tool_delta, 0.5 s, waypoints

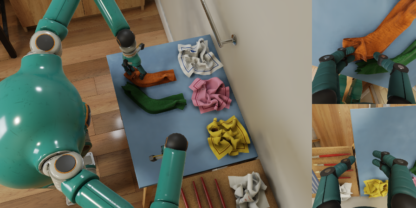R 115 1299 338, -1 100 0, -27 0 96, 40, tips 0 -29 145, 12 28 147, -12 28 147. L -21 1384 766, 17 98 -14, 75 -22 -62, 44, tips 0 31 145, 12 -30 146, -12 -30 147. Base. Camera 2180, 4 91 41, 100 -5 0

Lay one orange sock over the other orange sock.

R500500500500500500501t500499500i500501500m500500500 L500497471505500500501t500500500i500500500m500500500 B500500500
